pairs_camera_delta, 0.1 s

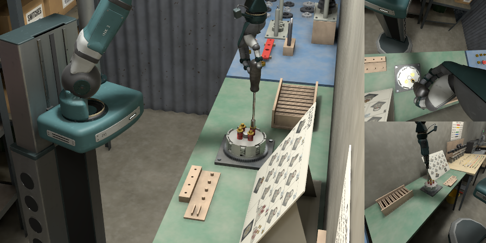R 218 -164 1748, 28 96 -7, -36 17 92, 33, tips 16 23 124, 24 70 125, 6 72 126. Base. Camera 1041, -2 -86 -50

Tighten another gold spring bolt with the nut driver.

position x=+3 y=+1 z=+0 rotation rx=+0.4 ry=+25.8 rz=+14.4 grip=-15 thumb thumb_x=+1 thumb_y=+10 thumb_z=-2 index index_x=-1 index_y=-4 index_z=-1 middle middle_x=+0 middle_y=-9 middle_z=-2 | base forward=+0 left=+0 turn_left=+0.0
